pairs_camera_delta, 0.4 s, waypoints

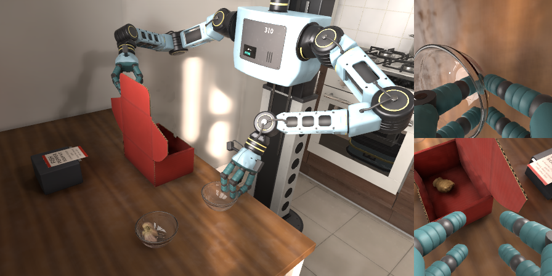R -284 -178 1077, 10 96 -27, -98 4 -20, 31, tips 19 -23 132, 19 24 131, -19 24 131, -19 -24 131. L 67 155 868, -47 88 9, 62 26 74, 0, tips 19 7 129, 19 -7 129, -19 -7 129, -19 8 130. Base. Camera 588, 6 -88 -48

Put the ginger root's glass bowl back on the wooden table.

R: position x=+0 y=+0 z=+0 grip=+1 thumb thumb_x=+0 thumb_y=+0 thumb_z=-1 index index_x=+0 index_y=+0 index_z=+0 middle middle_x=+0 middle_y=+0 middle_z=+0 ring ring_x=+0 ring_y=+0 ring_z=+0 | L: position x=-1 y=+7 z=+4 rotation rx=-0.4 ry=+0.1 rz=+0.4 grip=+8 thumb thumb_x=+0 thumb_y=+5 thumb_z=+0 index index_x=+0 index_y=-6 index_z=+0 middle middle_x=+0 middle_y=-6 middle_z=+0 ring ring_x=+0 ring_y=+5 ring_z=+0 | base forward=+0 left=+0 turn_left=+0.0
